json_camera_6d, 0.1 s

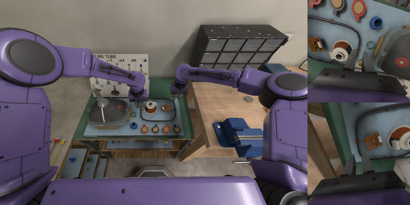R 144 -25 702, 0 59 81, -100 4 -3, 22. L -84 19 669, 0 58 81, -100 4 -3, 22. Base. Camera 1402, 0 -58 -81
{"right": {"position": [0.144, -0.025, 0.702], "rotation": [0.046, 0.810, -0.585, -0.999, 0.038, -0.027], "gripper": 0.022}, "left": {"position": [-0.084, 0.019, 0.669], "rotation": [0.052, 0.811, -0.583, -0.999, 0.042, -0.031], "gripper": 0.022}, "base": [0.000, 0.000, 0.000]}

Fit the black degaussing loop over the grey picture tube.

{"right": {"position": [0.144, -0.009, 0.725], "rotation": [0.055, 0.809, -0.585, -0.998, 0.045, -0.032], "gripper": 0.022}, "left": {"position": [-0.084, 0.037, 0.691], "rotation": [0.052, 0.811, -0.583, -0.999, 0.042, -0.031], "gripper": 0.022}, "base": [0.000, 0.000, 0.000]}
